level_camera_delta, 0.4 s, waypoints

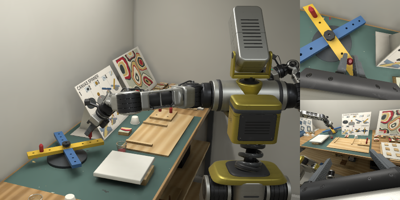R 530 602 1896, -94 34 -2, -6 -11 99, 110. L -269 766 1612, -54 81 22, 38 0 92, 16. Base. Camera 877, 0 35 94, 100 -1 0

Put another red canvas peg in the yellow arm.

R500500500 L499511500500499500484 B500500500
